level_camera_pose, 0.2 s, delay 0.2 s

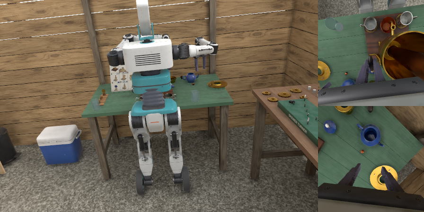R 315 721 2146, 0 100 0, 86 0 50, 76. L 17 638 1991, 0 100 0, -100 0 -2, 17. Base. Camera 1619, -4 45 89, 100 10 0
R579680787500600500586500550076 L504659748500600500400500498017 B500500500

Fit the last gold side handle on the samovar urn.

L504662748500600500400500498000
